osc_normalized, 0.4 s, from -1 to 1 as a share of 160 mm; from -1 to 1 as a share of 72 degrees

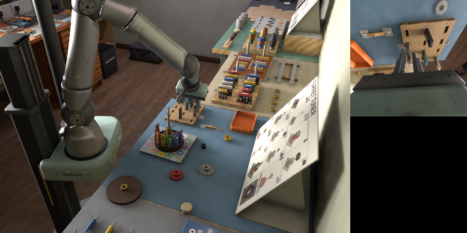R 456 142 68, 13 35 -93, -94 34 0, 18. Base. Camera 433 -862 703, -5 82 -57, 100 5 -1

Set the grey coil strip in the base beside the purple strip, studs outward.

[-0.002, 0.001, -0.001, 0.000, 0.000, 0.000, 1.00, 0.000, 0.000, 0.000]
